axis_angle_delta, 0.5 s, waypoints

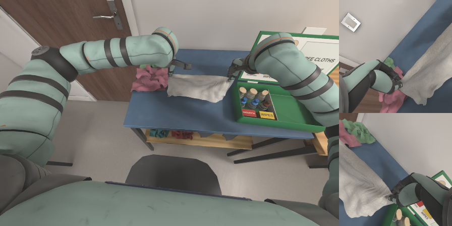R 512 -210 980, 0 0 -100, 100 -2 0, 0, tips 13 35 103, 17 47 105, 3 47 104. L 515 44 981, 0 -1 -100, -100 2 0, 0, tips 13 -35 103, 18 -46 105, 4 -42 103. Base. Head 6 54. Camera 133 7 1341, 46 6 -88, 10 -99 -1

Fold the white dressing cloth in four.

right position: 3.8 -0.2 2.8; rotation: -0.22 -0.97 -0.09 0.1; thumb: 0.4 2.9 -1.6; index: 0.0 -2.0 -1.0; middle: 0.0 -1.0 -0.5
left position: 3.9 0.0 2.9; rotation: 0.07 -0.99 -0.15 0.2; thumb: 0.4 -2.8 -1.6; index: -0.2 2.0 -1.0; middle: 0.0 0.5 -0.3
base: 0.0 0.0 0.0
